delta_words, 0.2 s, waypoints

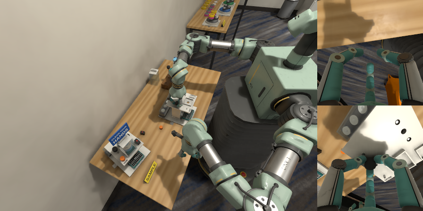R 62 716 565, 0 100 0, 98 0 -20, 20, tips 0 -18 146, 16 9 146, -16 9 146. L 100 744 266, 0 100 0, 9 0 100, 34, tips 0 25 147, 22 -12 147, -22 -13 147. Base. Camera 884, -6 79 61, 100 7 0

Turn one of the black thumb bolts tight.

R up 2 cw 38 close 14t500519490i475486484m524487485 L tipaway 0 open 1i500500500m500500500 B500500500
